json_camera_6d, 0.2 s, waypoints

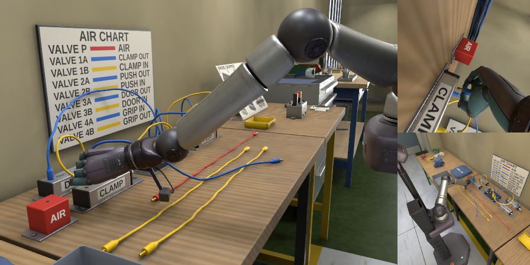R -274 105 832, -72 20 67, -64 19 -74, 2, tips 17 34 106, 18 58 109, 7 45 63, -10 43 56, -22 42 51. Base. Camera 366, -2 -97 -24
{"arm": {"position": [-0.274, 0.105, 0.832], "rotation": [0.271, 0.963, 0.007, -0.644, 0.186, -0.742], "gripper": 0.002, "thumb": [0.017, 0.034, 0.106], "index": [0.018, 0.058, 0.109], "middle": [0.007, 0.045, 0.063], "ring": [-0.010, 0.043, 0.056], "little": [-0.022, 0.042, 0.051]}, "base": [0.000, 0.000, 0.000]}

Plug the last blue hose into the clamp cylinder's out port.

{"arm": {"position": [-0.273, 0.101, 0.831], "rotation": [0.271, 0.963, 0.007, -0.644, 0.187, -0.742], "gripper": 0.000, "thumb": [0.018, 0.042, 0.102], "index": [0.020, 0.048, 0.104], "middle": [0.007, 0.045, 0.063], "ring": [-0.011, 0.043, 0.055], "little": [-0.021, 0.042, 0.051]}, "base": [0.000, 0.000, 0.000]}
